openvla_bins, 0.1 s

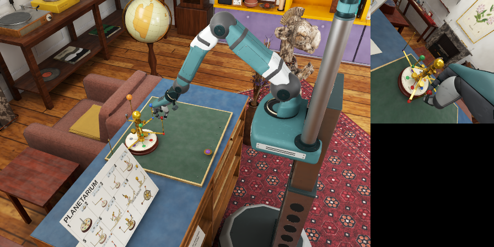R -119 -32 1596, 6 71 71, -96 -15 23, 5, tips 15 32 124, 16 60 126, 7 45 62. Base. Camera 1241, -4 -75 -66

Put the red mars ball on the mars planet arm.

128 128 128 128 128 128 26 128 127 128 128 129 128 128 128 128 128 128 128
